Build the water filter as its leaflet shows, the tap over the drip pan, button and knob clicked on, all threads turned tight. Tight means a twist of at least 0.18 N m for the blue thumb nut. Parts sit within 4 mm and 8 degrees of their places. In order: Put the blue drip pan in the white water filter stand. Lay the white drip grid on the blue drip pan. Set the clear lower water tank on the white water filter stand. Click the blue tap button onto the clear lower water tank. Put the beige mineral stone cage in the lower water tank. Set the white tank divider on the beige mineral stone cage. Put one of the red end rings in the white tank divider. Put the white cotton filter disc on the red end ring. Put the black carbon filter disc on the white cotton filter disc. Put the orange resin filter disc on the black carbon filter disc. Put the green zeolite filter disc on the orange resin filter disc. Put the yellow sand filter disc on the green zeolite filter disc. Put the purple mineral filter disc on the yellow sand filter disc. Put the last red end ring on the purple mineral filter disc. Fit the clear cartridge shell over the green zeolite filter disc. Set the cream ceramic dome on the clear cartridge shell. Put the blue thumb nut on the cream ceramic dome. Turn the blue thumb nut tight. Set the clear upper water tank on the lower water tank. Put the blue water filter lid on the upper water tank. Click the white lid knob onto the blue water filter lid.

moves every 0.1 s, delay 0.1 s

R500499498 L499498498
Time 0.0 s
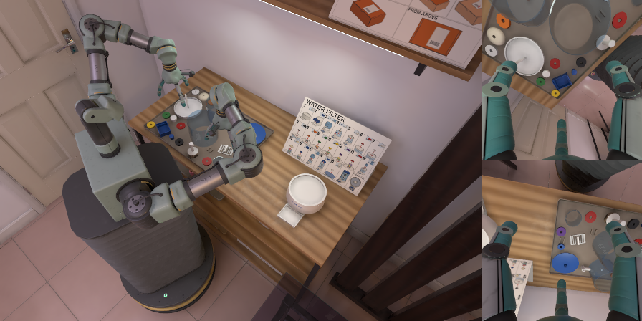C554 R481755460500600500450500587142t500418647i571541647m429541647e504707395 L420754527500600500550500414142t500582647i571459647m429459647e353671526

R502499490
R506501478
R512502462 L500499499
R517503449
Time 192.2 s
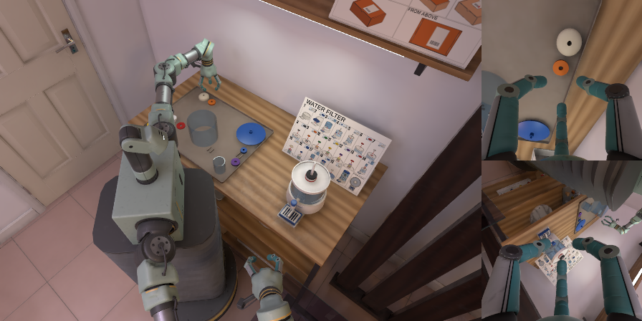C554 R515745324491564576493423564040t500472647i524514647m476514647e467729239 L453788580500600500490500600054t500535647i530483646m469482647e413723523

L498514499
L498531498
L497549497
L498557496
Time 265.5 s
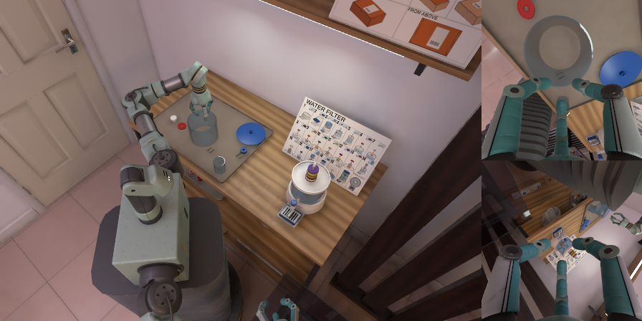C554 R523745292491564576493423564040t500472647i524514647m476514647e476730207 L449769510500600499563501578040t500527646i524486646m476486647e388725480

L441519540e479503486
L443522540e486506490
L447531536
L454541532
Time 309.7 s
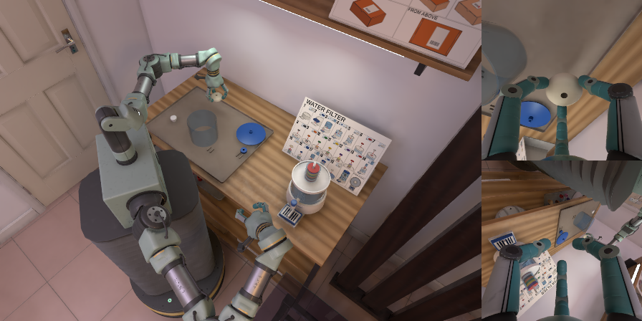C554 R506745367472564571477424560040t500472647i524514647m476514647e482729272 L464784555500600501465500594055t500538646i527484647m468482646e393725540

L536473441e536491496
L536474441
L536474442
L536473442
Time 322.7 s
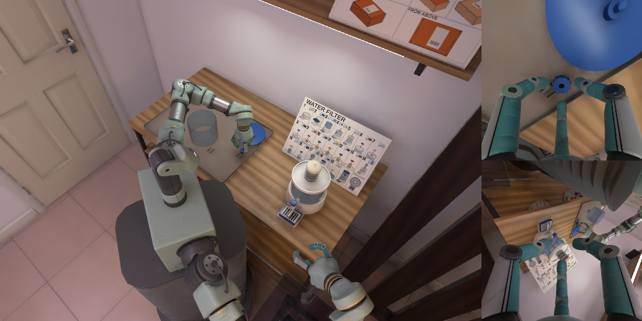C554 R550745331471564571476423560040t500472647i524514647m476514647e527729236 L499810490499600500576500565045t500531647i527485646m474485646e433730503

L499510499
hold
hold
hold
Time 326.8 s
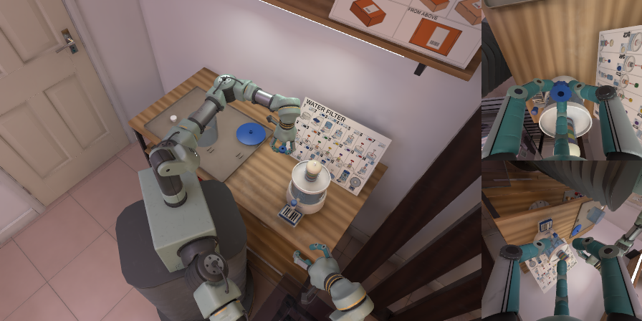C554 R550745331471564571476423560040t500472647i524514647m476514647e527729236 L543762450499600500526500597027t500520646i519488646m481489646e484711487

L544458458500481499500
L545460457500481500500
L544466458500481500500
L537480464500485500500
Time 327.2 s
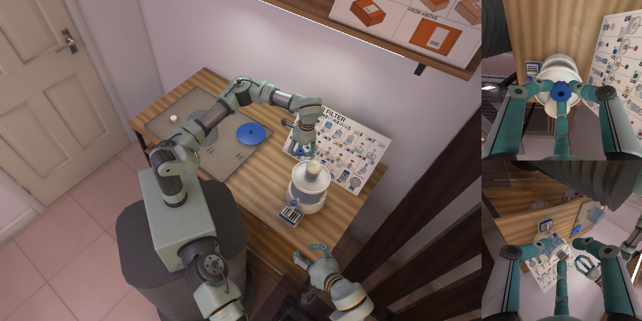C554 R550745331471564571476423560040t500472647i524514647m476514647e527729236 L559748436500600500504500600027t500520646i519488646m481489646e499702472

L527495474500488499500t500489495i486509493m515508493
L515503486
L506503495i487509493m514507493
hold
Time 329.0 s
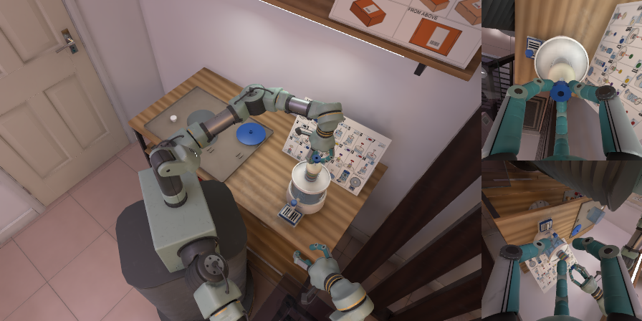C554 R550745331471564571476423560040t500472647i524514647m476514647e527729236 L570745426500600500489500599027t500520646i520489646m482489646e509700459

L499512502500495500500
L499508501499489500500
L498503500499483500500
L498501500500479500500i486508493m513508493
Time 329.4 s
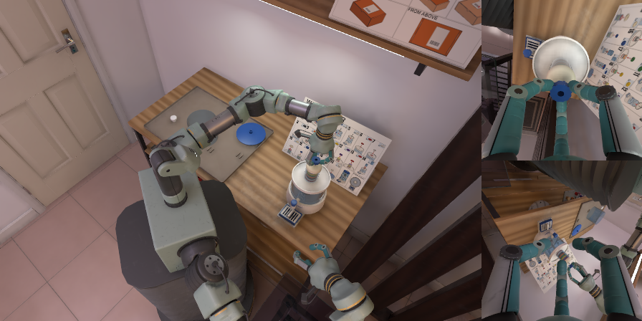C554 R550745331471564571476423560040t500472647i524514647m476514647e527729236 L570748426500600500484500599027t500520646i520489646m482489646e509702460

L498500501500476500500
L498500501500476500500
L498501500500475500500
L498501501500476500500
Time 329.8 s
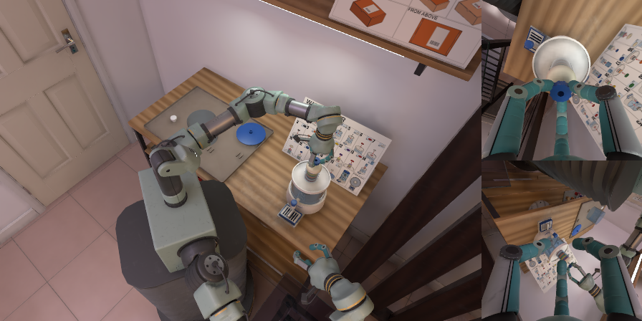C554 R550745331471564571476423560040t500472647i524514647m476514647e527729236 L570749426500600499459500591027t500520646i519488646m481489646e509704460

L498501500500476500500
L498500500500476500500
L498500500500476500500
L498500501500476500500
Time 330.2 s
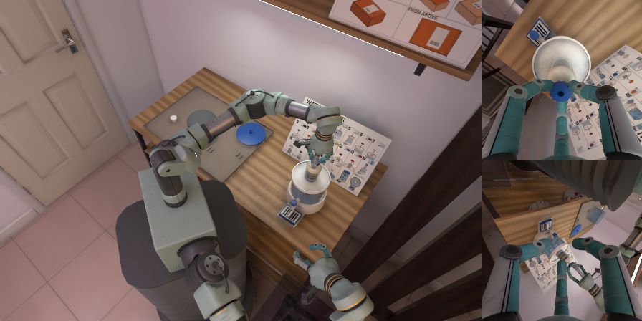C554 R550745331471564571476423560040t500472647i524514647m476514647e527729236 L570749426500600500436500577027t500520646i519488646m481489646e510706460

L498501501500476499500
L498501501500475499500
L497501500500475500500
L498500500500476500500
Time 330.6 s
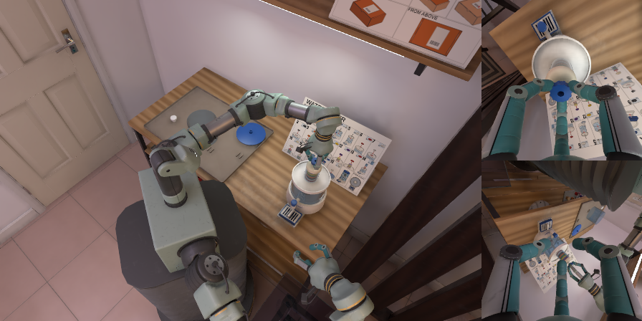C554 R550745331471564571476423560040t500472647i524514647m476514647e527729236 L570750426501600500417501556027t500520646i519488646m481490646e510707461

L498500500500476500500
L498500501500477500500
L498500501500481500500
L498500501500486500500
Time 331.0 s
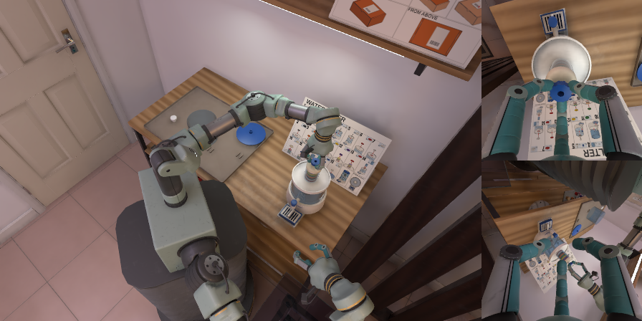C554 R550745331471564571476423560040t500472647i524514647m476514647e527729236 L570751426500600500405500531027t500520646i519488646m481490646e510709460

L498500500500491500500
L498499501500493500500
L498499501
hold
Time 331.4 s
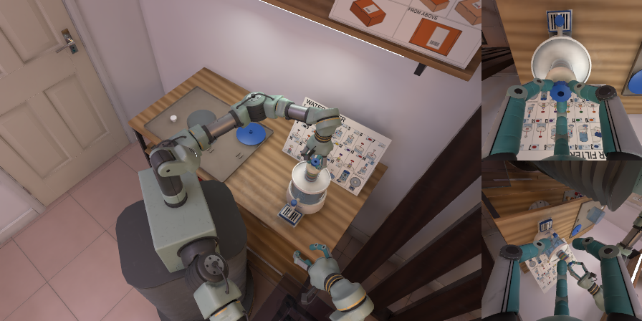C554 R550745331471564571476423560040t500472647i524514647m476514647e527729236 L570751426500600500401500517027t500520646i520489646m482489646e511710460

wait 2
Lt500495498i493504497m507504497
Lt500501500i499500500m500501500
Lt500502500i501499500m499499500
Lt500503500i502499500m498499500
Lt500503500i503498500m497498500
Lt500508500i507496500m493496500
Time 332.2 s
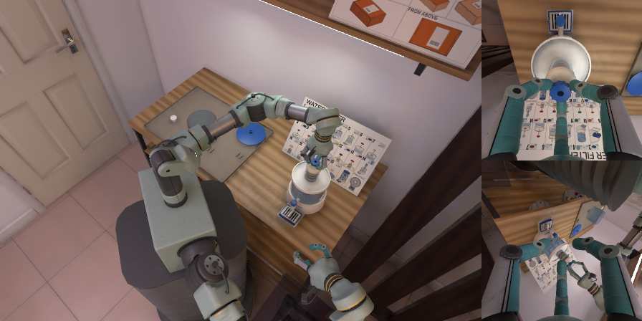C554 R550745331471564571476423560040t500472647i524514647m476514647e527729236 L570751426500600500401500515032t500523646i522487646m480488646e510710460

Lt500510500i508495500m492496500
Li505497500
Lm496498500
hold
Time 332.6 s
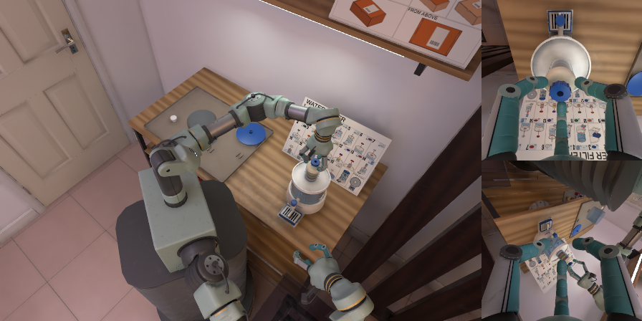C554 R550745331471564571476423560040t500472647i524514647m476514647e527729236 L570751426500600500401500515049t500533646i529483646m473484646e510710461

L499498500
L500498500
L501498500
L500498500
hold
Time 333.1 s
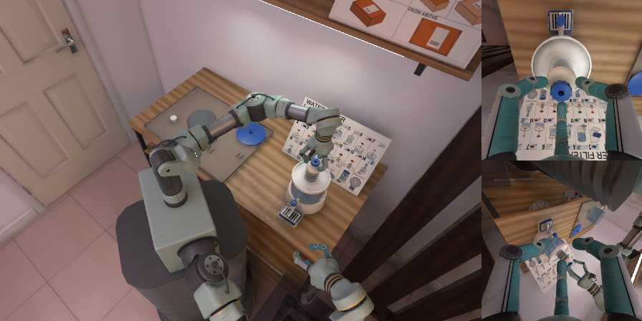C554 R550745331471564571476423560040t500472647i524514647m476514647e527729236 L570751426500600500401500515051t500533646i529483646m471483646e511710460

hold
hold
Lt500496500i496502500m504502500
hold
Lt500496500i496502500m504502500
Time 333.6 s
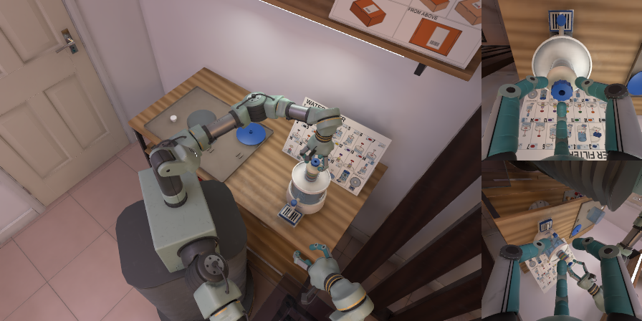C554 R550745331471564571476423560040t500472647i524514647m476514647e527729236 L570751426500600500401500515047t500531646i527484646m473484646e511710460

Lt500496500i496502500m504503500
Lt500496500i496502500m504503500
Lt500496500i496502500m504503500
Lt500496500i496503500m504502500
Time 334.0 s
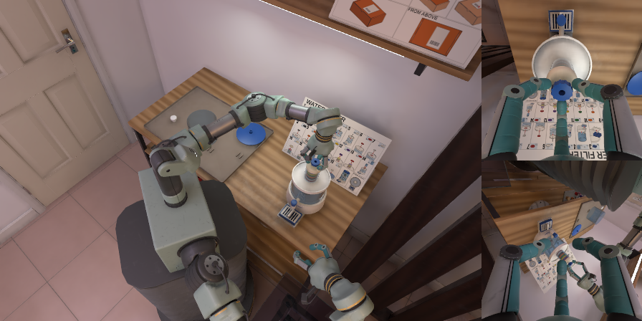C554 R550745331471564571476423560040t500472647i524514647m476514647e527729236 L570751426500600500401500515037t500526646i523486646m477487646e511710460

Lt500496500i496503500m504502500
Lt500496500i496503500m504502500
Lt500501500i501500500m504502500
Lt500499500i499501500m501500500
Lt500495498i493504497m506504497
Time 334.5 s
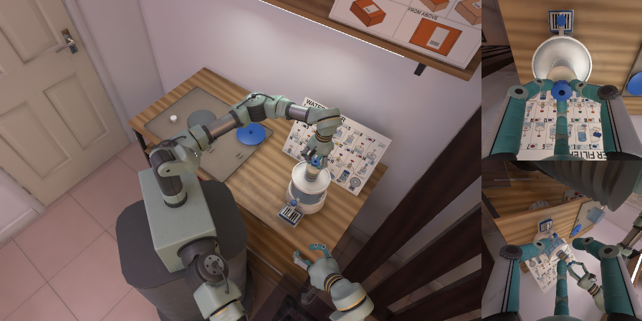C554 R550745331471564571476423560040t500472647i524514647m476514647e527729236 L570751426500600500401500515030t500524647i521488647m481489647e511710460

Lt500490496i487507494m510506494
Lt500490496i487507494m511507494
L498499500500512500500m510506495
L498498501500533500500e501498498
L498498501500554500500i489507495
L499499501500566500500m511505495
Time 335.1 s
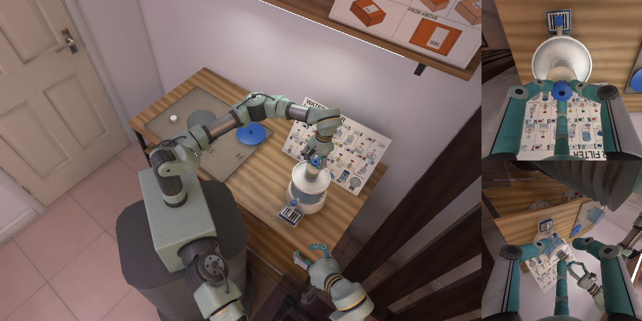C554 R550745331471564571476423560040t500472647i524514647m476514647e527729236 L570751426500600500404500527027t500522646i518488646m482490646e511709460

L499499501500569500500
L499498501500570500500t500490496i488509494m513506494
L498499501500570500500t500489496i486510493m514507494
L498499501500571500500t500488495i485511492m516508492
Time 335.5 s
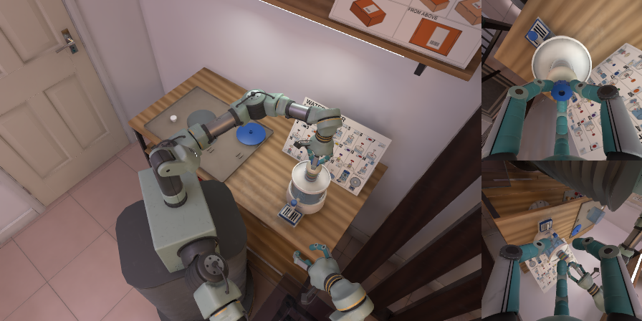C554 R550745331471564571476423560040t500472647i524514647m476514647e527729236 L570751426500600500449500586027t500522646i519488646m482490646e510706460

L498499501500570500500
L499499501500570500500
L499499501500570500500
L499499501500571499500
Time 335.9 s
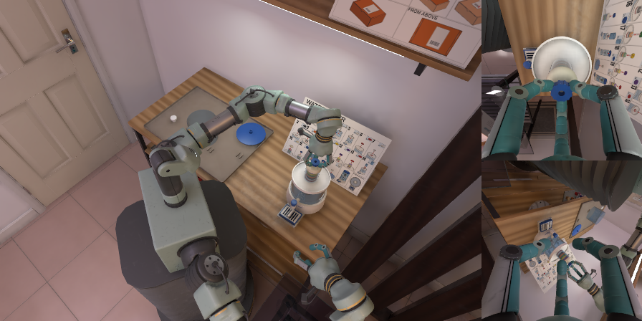C554 R550745331471564571476423560040t500472647i524514647m476514647e527729236 L570751426499600500527500596027t500521646i519488646m482490646e509702460

L499499501500571499500
L498499501500571500500e499496498
L498499502500570500500
L499499501500570500500
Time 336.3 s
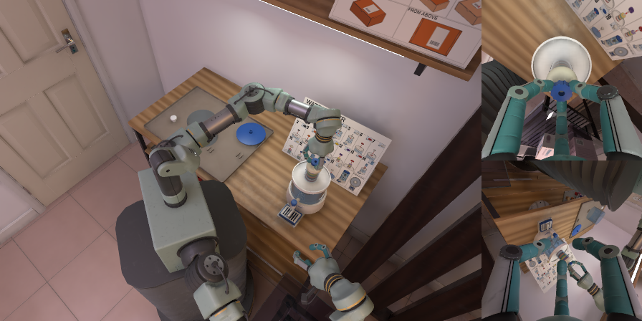C554 R550745331471564571476423560040t500472647i524514647m476514647e527729236 L570751426500600500588500547027t500521646i519488646m482490646e508698459

L499499502500570500500
L499499501500570500500
L499499501500571500500
L499499501500571500500
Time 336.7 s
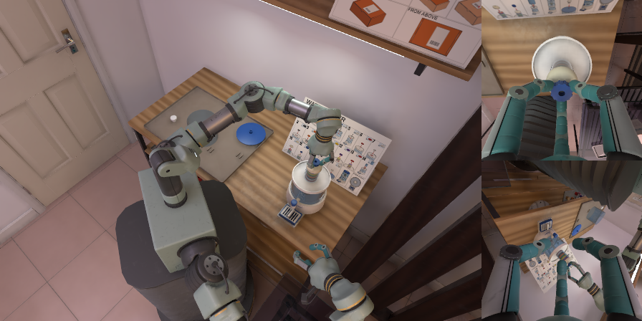C554 R550745331471564571476423560040t500472647i524514647m476514647e527729236 L570751426500600500595500470026t500522646i518488646m482490646e508696459

L499499501500571499500
L499499501500570500500
L499499501500570499500
L499499501500570500500t500488495i486512492
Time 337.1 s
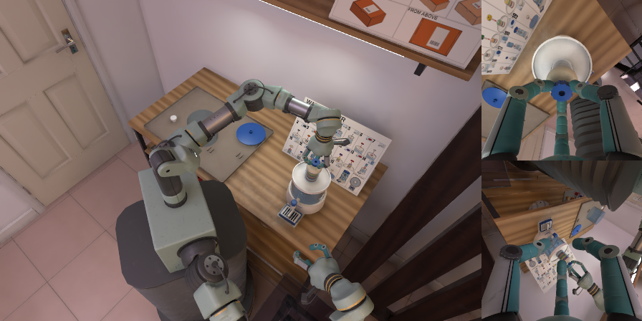C554 R550745331471564571476423560040t500472647i524514647m476514647e527729236 L570751426500600500544500410026t500522646i518489646m482490646e507694458

L499499501500571500500
L499499501500571500500
L499499501500571500500
L498499501500570500500
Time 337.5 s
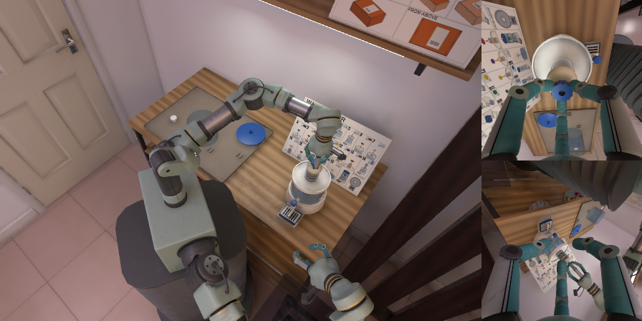C554 R550745331471564571476423560040t500472647i524514647m476514647e527729236 L570751426500600500466500406026t500522646i519489646m482490646e507692458

L498499500500558500500
L498499500500537500500
Lt500489496i488510494m513506494
Lt500491496i490508495m511505495
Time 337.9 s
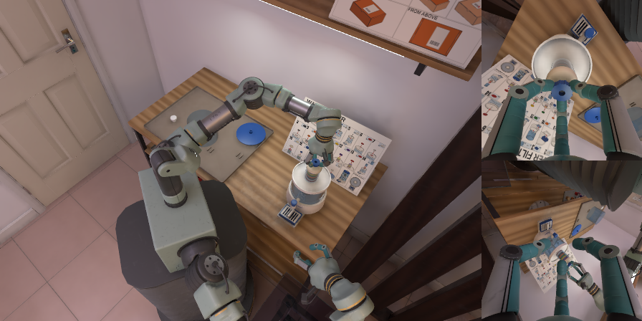C554 R550745331471564571476423560040t500472647i524514647m476514647e527729236 L570751426500600500414500449026t500522646i519489646m483490646e507691457

hold
Lm510505495
Lt500493497i492506496m508504496
Lt500498499i497502499m503501499
Lt500501500i501500500m499500500
Lt500502500i502499500m498499500
Lt500503500i503499500m497499500
Lt500503500i503499500m498498500
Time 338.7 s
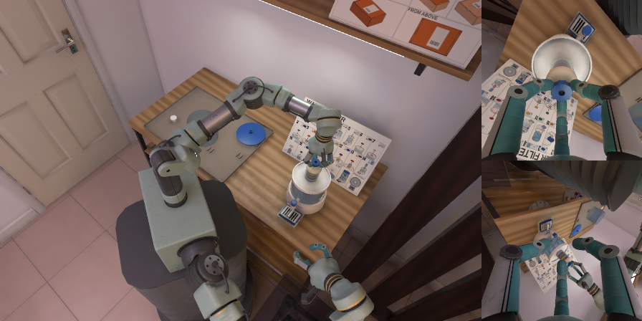C554 R550745331471564571476423560040t500472647i524514647m476514647e527729236 L570751426500600500412500453030t500524646i521488647m481489646e507690457

Lm498499500
Li502499500m497498500
L498498501500497500500i501499500
L498498501500478500500t500501500e503506500
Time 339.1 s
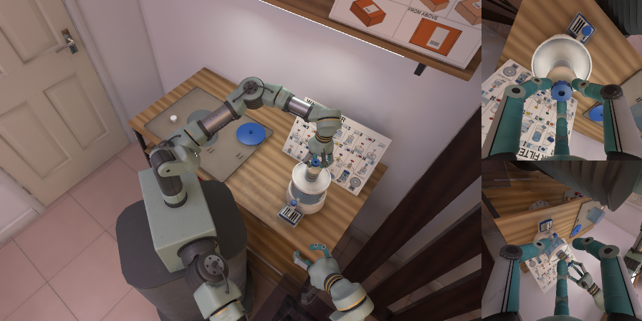C554 R550745331471564571476423560040t500472647i524514647m476514647e527729236 L570751426500600500412500453037t500527646i523487647m478487646e507690457

L498498501500457500500
L499499501500440500500
L499500501500433500500
L499499501500431499500
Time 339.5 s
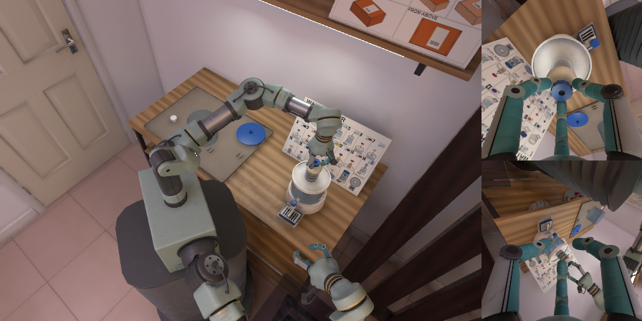C554 R550745331471564571476423560040t500472647i524514647m476514647e527729236 L570751426500600500443500418039t500527646i524486647m477486646e507692458

L498499500500431499500
L498498501500431499500
L498499501500431500500
L498499501500431500500
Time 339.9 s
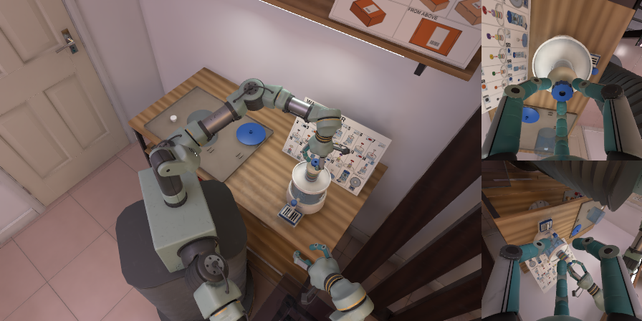C554 R550745331471564571476423560040t500472647i524514647m476514647e527729236 L570751426500600500518500402039t500528646i524486647m477486646e507693458

L498499500500431500500
L498499500500431500500
L498499500500431500500
L498499501500431499500e503511501
